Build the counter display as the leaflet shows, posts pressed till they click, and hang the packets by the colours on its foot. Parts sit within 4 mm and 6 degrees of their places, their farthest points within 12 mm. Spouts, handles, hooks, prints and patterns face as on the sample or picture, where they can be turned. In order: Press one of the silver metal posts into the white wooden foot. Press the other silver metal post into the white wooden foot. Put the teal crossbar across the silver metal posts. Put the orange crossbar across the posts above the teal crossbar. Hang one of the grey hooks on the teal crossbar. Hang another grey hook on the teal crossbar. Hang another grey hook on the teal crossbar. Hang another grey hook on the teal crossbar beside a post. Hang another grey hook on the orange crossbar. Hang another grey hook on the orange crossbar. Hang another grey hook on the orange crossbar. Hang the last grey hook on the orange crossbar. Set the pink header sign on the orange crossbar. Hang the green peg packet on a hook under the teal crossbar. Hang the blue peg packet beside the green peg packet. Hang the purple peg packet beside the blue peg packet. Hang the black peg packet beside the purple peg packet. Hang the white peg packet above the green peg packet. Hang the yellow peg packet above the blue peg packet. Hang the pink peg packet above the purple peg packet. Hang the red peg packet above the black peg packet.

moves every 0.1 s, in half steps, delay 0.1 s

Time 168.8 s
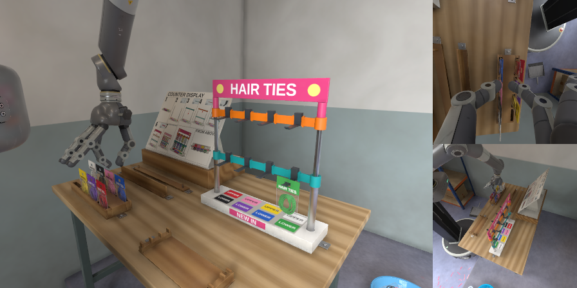C514 R422559427498599484432487428012t500481676i530624658m500517678r470624657e464426377

R500538500
R500532500
R502518498
hold
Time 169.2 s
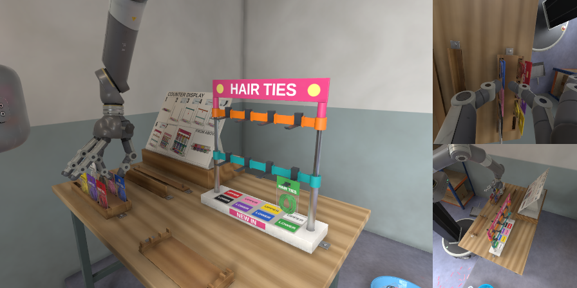C514 R422567427497599484432486428012t500481676i530624658m500517678r470624657e464430379

R500498500
hold
hold
R500500500t500504500i500501499m500495500
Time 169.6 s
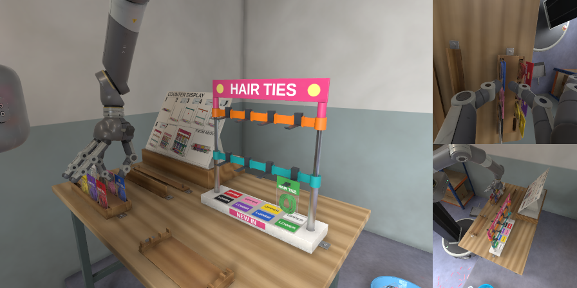C514 R422567427497599484432487428012t500481676i530624658m500517678r470624657e464430379

Rt500505500
Rt500505500m500494500
Rt500505500m500494500
Rt500505500m500494500
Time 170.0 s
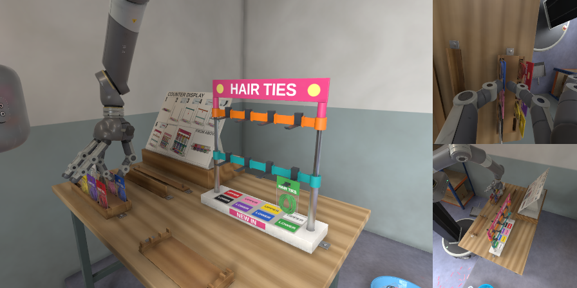C514 R422567427497599484432487428003t500486676i530623659m500511678r470624657e464430379

Rt500505500
Rt500503498i500501499m500494497r500499501
Rt500507496i500498502m500487493r500494505
R500498500t500510494i500494505m500481490r500493506
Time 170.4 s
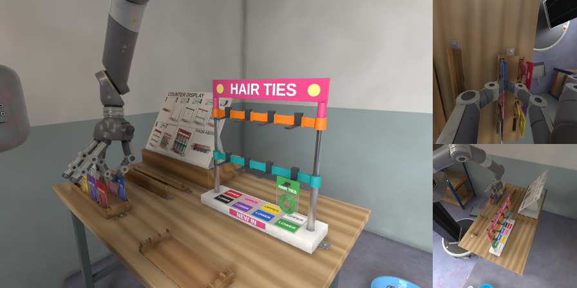C514 R422567427497599484432487428000t500488676i530622659m500509679r470624657e464430379

R500484500i500491507m500483491r500492506
R500466500t500511495i500491507m500483492r500492506
R500450500i500494504r500492506
R504444497i500497502r500492505
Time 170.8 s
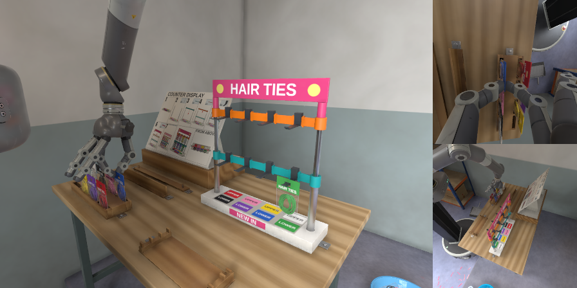C514 R422562427497599485432487428000t500488675i530611668m500508678r470614665e464426377

R530450488502500496500r500492505
R559462475507500493500i500496502r500492505
R583480464509500489500r500492505e528452453
R594494459512502487500i500496502r500492505
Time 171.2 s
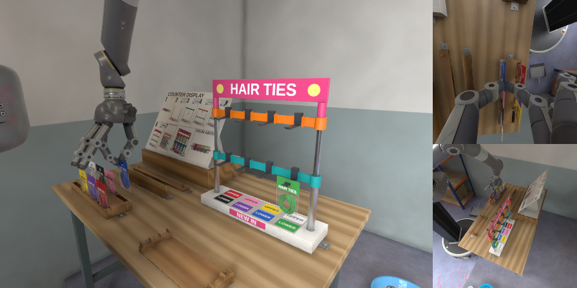C514 R431552423501599488432492427000t500488675i530607671m500508678r470605671e468415368

R598502460512502487500i500495503r500493504
R598502458510500487500i500494503
R598500458510500487500
R598500458512500487500
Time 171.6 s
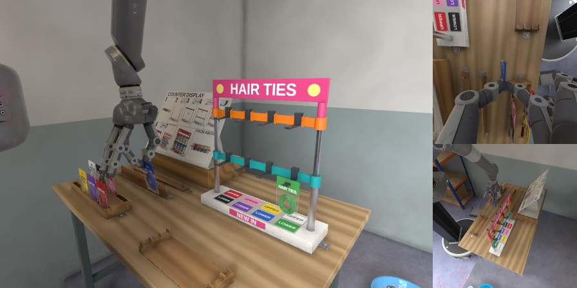C514 R452552414511599497431505428000t500488675i530600674m500508678r470597676e472406358

R598502458512500487500i500497501e511470459
R598502458512502487500e511474461
R598502458512502487500i500497501
R598500458512500487500
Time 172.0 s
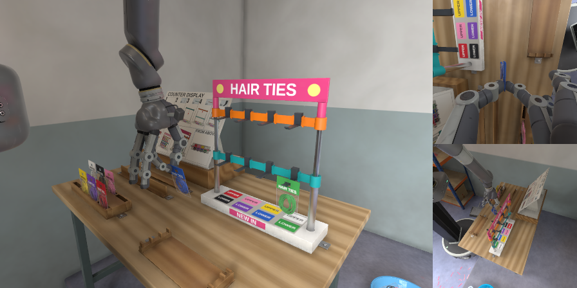C514 R474553405520598506432518429000t500488675i530597676m500508678r470597676e474400350

R598500458512500487500
R598500458512500487500e509488475
R595502461512500487500e520496472
R593502463510502487500e530502469
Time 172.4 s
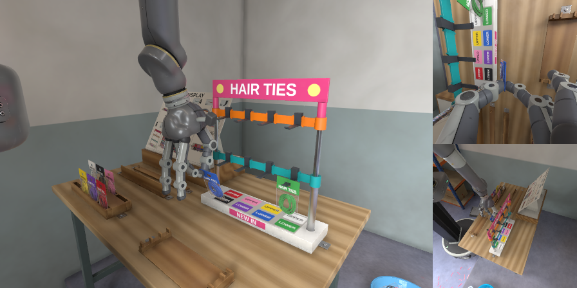C514 R496553396528595515434530431000t500488675i530595676m500508678r470597676e476398344

R586500472507502491500
R577500483505500495500
R558500491
R539498497
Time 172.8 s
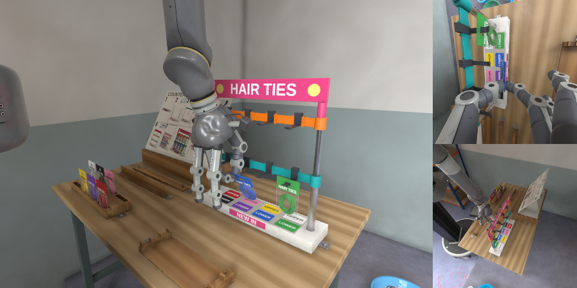C514 R514553391533592519436537433000t500488675i530595676m500508678r470597676e482399339

R518498500
hold
R500500502500500498500
hold
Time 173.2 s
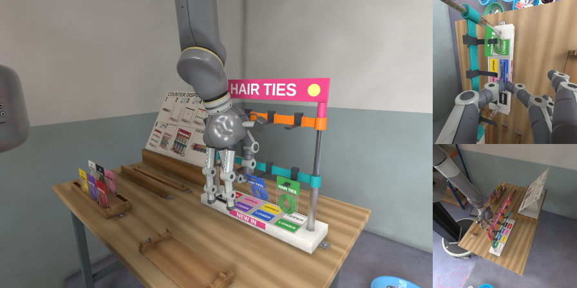C514 R518553391534592519436537433000t500488675i530595676m500508678r470597676e482399339

hold
R507500507
R516502516
R518504518504500499500
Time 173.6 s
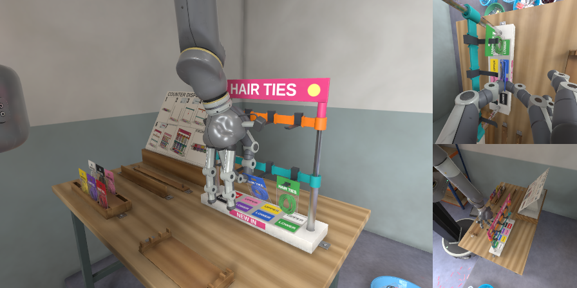C514 R519553392534592519436538433000t500488675i530595676m500508678r470597676e482400340

R516504518509500493500
R516502516514500486500
R516502518518500482500e555532464
R514502518520500484500e555534464
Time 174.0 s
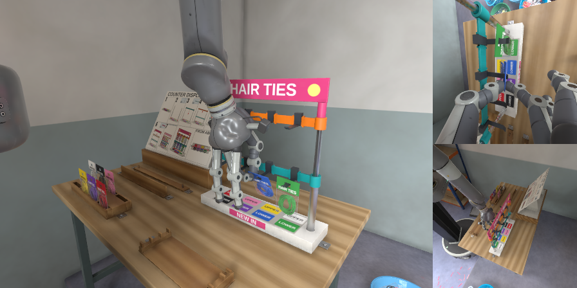C514 R523554396541588526439547436000t500488675i530595676m500508678r470597676e490405336

R512500514518500486500e539528479
R507498511511500491500e521518491
hold
hold
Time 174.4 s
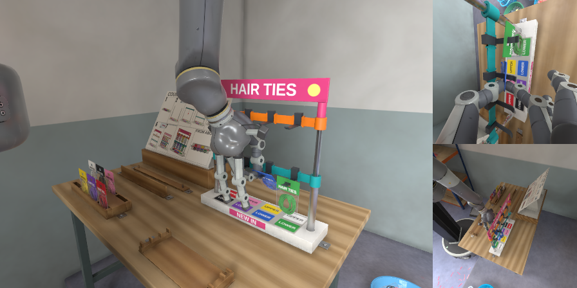C514 R525554399548581534443558442000t500488675i530595676m500508678r470597676e495409333

hold
hold
Rt500510496i500499500m500485493
Rt500504498m500493497
Rt500499500i500501500m500501500
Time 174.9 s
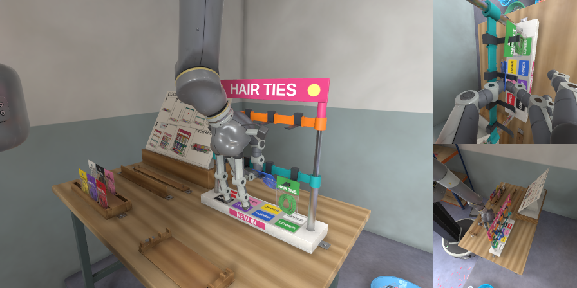C514 R525554399548581534443558442000t500488675i530594676m500508678r470597676e495409333

R500500500t500498500i500501500m500502500
Rt500497500m500503500
Rt500496500m500503500
Rt500490500i500511494m500511500r500510494
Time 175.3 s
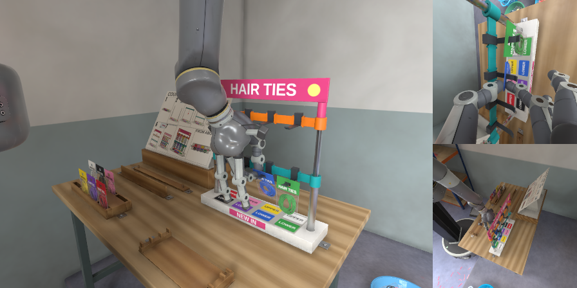C514 R525554399548581534443558442004t500485675i530595676m500512678r470597676e495409333

Rt500490500i500518490r500516490
Rt500493500i500520488r500520487
Ri500518488r500516489
Rt500497501i500512491r500512491
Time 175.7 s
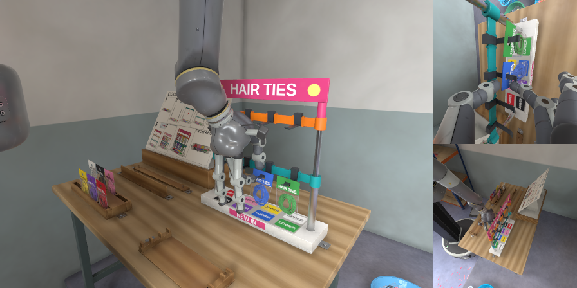C514 R525554399548581534443558442020t500478675i530616664m500521678r470616664e495409333

R500492500i500507494r500508494
R498482498t500497502i500504497
R493478491t500496502
R486478484i500503497r500501499
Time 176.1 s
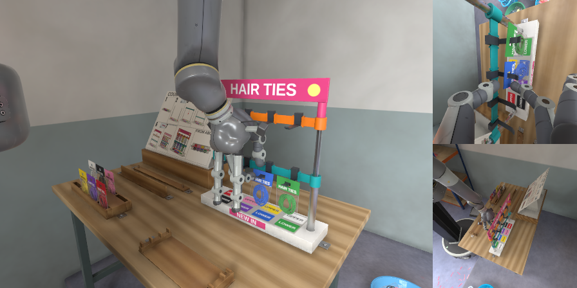C514 R524551398548581534443558442023t500476676i530623659m500521678r470624657e494406331

R474480469t500500499
R459484455502502500500t500501499i500501499
R467492456507510505500
R488500466515520510500
